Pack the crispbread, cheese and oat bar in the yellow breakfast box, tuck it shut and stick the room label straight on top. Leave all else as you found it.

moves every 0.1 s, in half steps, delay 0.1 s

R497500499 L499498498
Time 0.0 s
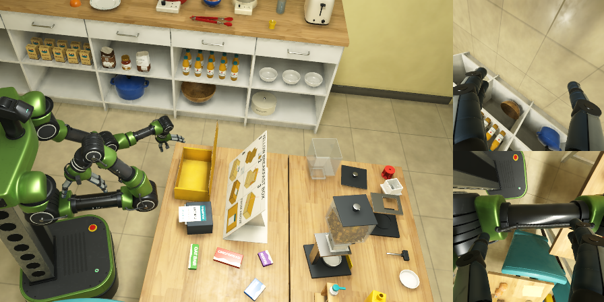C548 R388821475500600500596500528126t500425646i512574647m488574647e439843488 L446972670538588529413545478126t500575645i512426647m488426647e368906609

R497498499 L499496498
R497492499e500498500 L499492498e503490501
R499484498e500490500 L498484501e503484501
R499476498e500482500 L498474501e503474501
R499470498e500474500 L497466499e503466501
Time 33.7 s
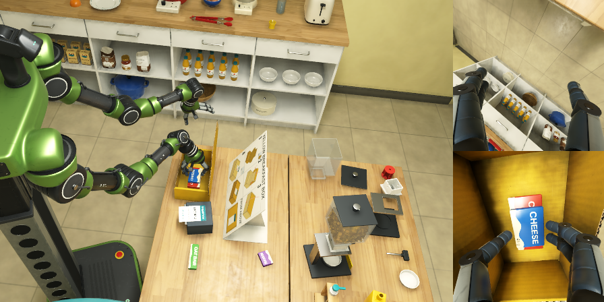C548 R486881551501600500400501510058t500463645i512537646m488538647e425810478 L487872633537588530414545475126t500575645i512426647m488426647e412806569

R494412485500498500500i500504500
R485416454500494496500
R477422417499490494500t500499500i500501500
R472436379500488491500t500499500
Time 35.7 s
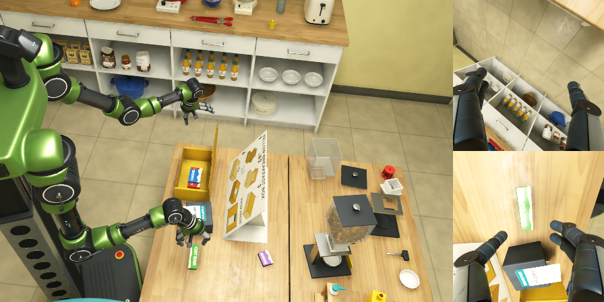C548 R490875452499600501400499504069t500456645i512543646m488543647e391830426 L487872633537588530414545475126t500575645i512426647m488426647e412806569

hold
hold
hold
hold
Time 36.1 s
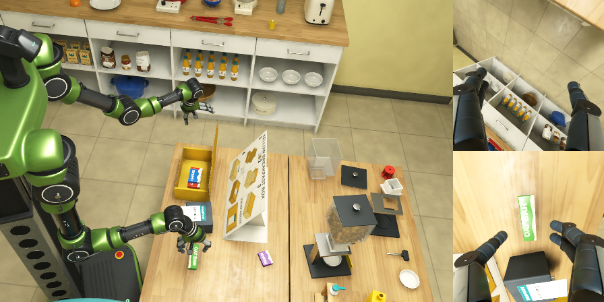C548 R491879450500600500400500504069t500456645i512543646m488543647e390830426 L487872633537588530414545475126t500575645i512426647m488426647e412806569

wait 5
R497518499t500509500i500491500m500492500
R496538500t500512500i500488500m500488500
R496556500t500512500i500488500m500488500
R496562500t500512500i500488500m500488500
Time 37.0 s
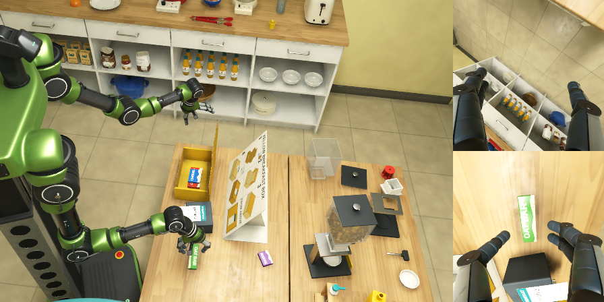C548 R490882450500600500400500504052t500465646i512534646m488534647e390830425 L487872633537588530414545475126t500575645i512426647m488426647e412806569

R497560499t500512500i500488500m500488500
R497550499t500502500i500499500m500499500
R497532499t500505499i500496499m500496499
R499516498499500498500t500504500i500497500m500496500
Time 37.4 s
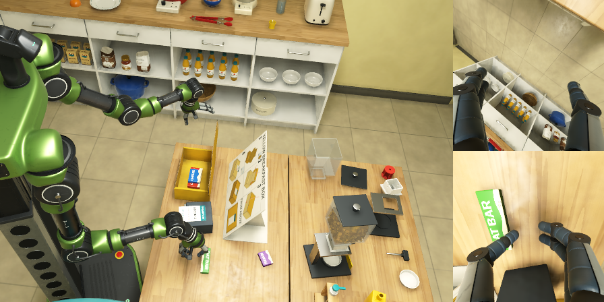C548 R490892450500600500400500504033t500475646i512525647m488525647e390830425 L487872633537588530414545475126t500575645i512426647m488426647e412806569

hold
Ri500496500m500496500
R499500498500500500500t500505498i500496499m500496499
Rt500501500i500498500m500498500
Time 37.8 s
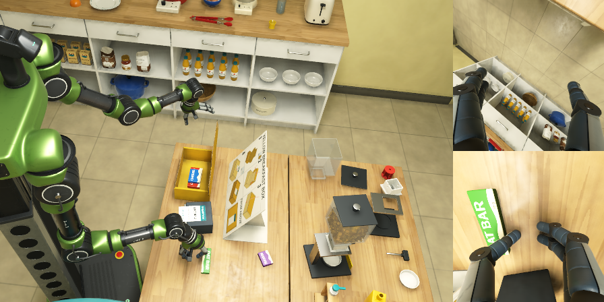C548 R490893450500600500400500504024t500479645i512520646m488520646e390830425 L487872633537588530414545475126t500575645i512426647m488426647e412806569

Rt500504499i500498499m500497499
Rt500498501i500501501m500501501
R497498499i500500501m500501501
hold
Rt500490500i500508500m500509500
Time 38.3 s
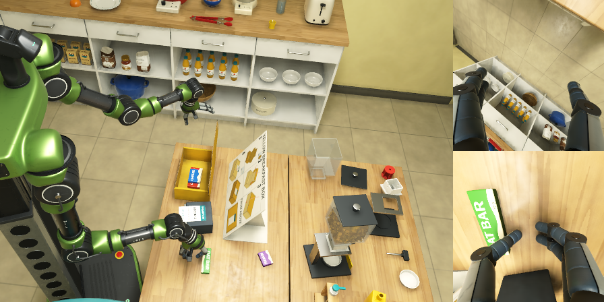C548 R490893450500600500400500504022t500480645i512519647m488519647e390830425 L487872633537588530414545475126t500575645i512426647m488426647e412806569

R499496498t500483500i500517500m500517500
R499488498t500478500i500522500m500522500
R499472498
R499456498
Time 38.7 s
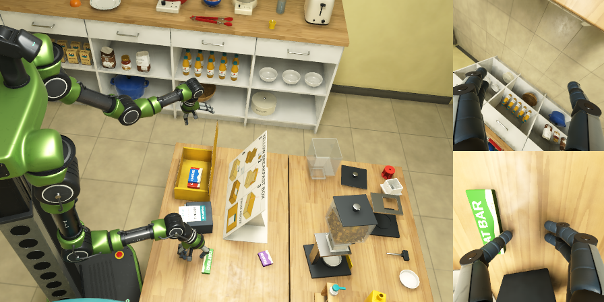C548 R490892450500600500400500504063t500459646i512539647m488539647e390830425 L487872633537588530414545475126t500575645i512426647m488426647e412806569

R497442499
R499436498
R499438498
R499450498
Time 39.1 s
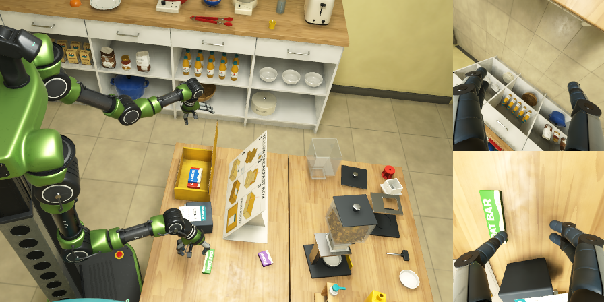C548 R490882450500600500400500504069t500456645i512542647m488542647e390830425 L487872633537588530414545475126t500575645i512426647m488426647e412806569

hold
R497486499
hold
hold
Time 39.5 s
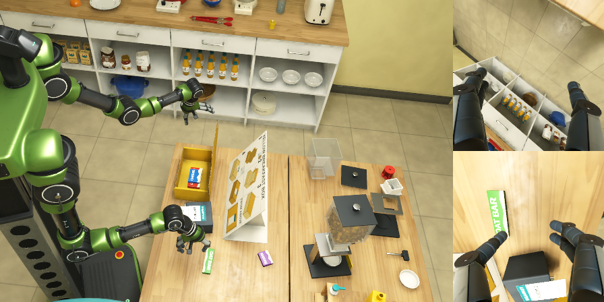C548 R490878450500600500400500504069t500456645i512542647m488543647e390830425 L487872633537588530414545475126t500575645i512426647m488426647e412806569

hold
R517492493500504500500
R538486487500508500500
R568480480500512500500
R586480475500516500500
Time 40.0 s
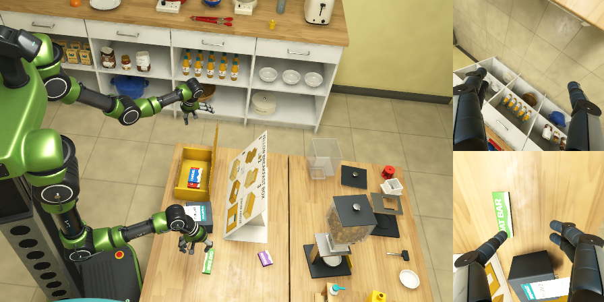C548 R495877449500600500400500507069t500456645i512542647m488543647e395830427 L487872633537588530414545475126t500575645i512426647m488426647e412806569

R576496478500514500500
R551514485
R524520490
hold
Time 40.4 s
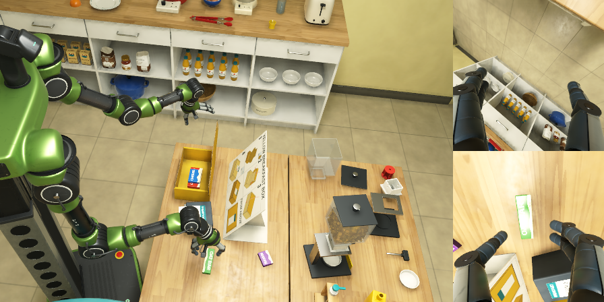C548 R506878446499600500401499513069t500456645i512542647m488543647e404830429 L487872633537588530414545475126t500575645i512426647m488426647e412806569

hold
hold
hold
hold
R498518501t500508500i500492500m500492500
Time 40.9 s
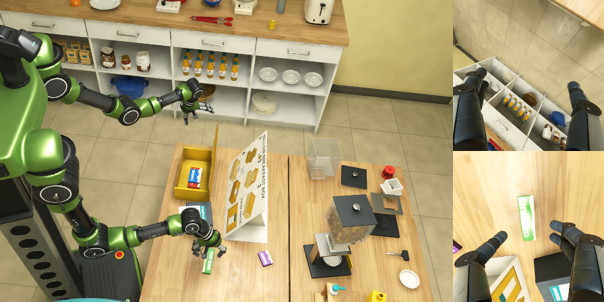C548 R506878446500600500401500514069t500456645i512542647m488543647e404830429 L487872633537588530414545475126t500575645i512426647m488426647e412806569

R497538499t500512500i500488500m500488500
R497558499t500512500i500488500m500488500
R497564499t500512500i500488500m500488500
R499562498t500512500i500487500m500487500
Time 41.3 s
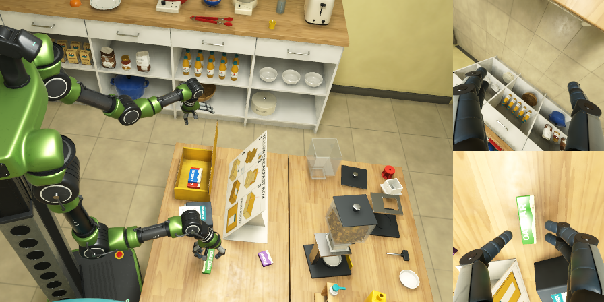C548 R506885446500600500401500514046t500468646i512531647m488531647e404830429 L487872633537588530414545475126t500575645i512426647m488426647e412806569

R499552498t500502499i500498499m500498499
R499534498t500507498i500494498m500494498
Rt500501500i500498500m500498500
Rt500507499i500494499m500494499
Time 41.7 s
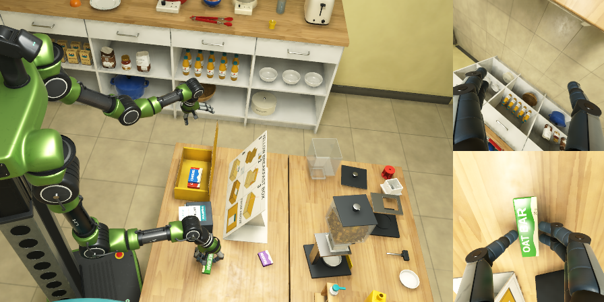C548 R506893446500600500401500513031t500475645i512524646m488524646e404830429 L487872633537588530414545475126t500575645i512426647m488426647e412806569

R497502499t500507499i500493499m500494499
Rt500508498m500493499
Rt500509497i500493498m500493498
Rt500510497i500492498m500493498
Rm500492498
Rt500511497i500491498m500491498
hold
R497490499t500513496i500490497m500490497
R497472499
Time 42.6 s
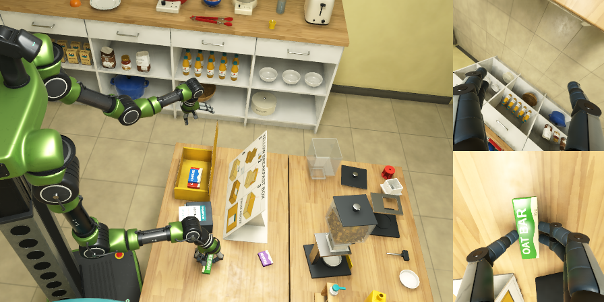C548 R506893446500600500401500514029t500476645i512522646m488522646e404830429 L487872633537588530414545475126t500575645i512426647m488426647e412806569

R500446500t500514496i500488497m500489497
R502424504499500498500
R514406518501496493500
R530392540504492486500
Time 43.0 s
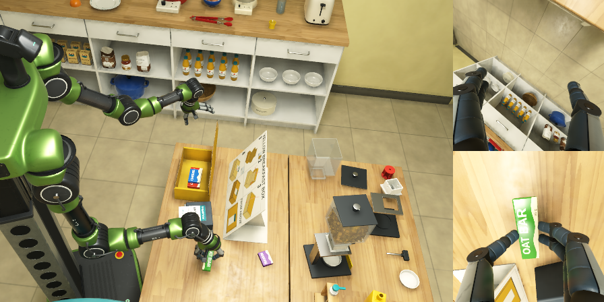C548 R507883447501600500401501513029t500477645i512522647m488522646e404830429 L487872633537588530414545475126t500575645i512426647m488426647e412806569

R546388562505488479500
R558392576507488476500
R555408575507488476500
R546428562508490480500
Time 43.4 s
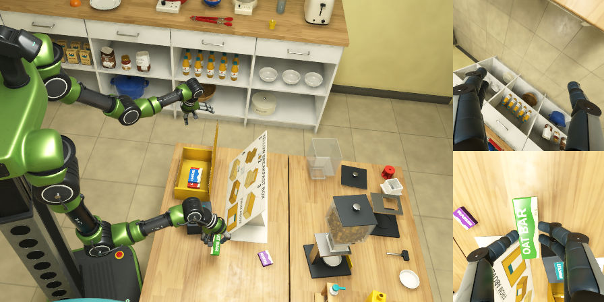C548 R515865458513599504401513507029t500477645i512522647m488522646e409829431 L487872633537588530414545475126t500575645i512426647m488426647e412806569

R531452542506492486500
R516474521
R506488508
hold
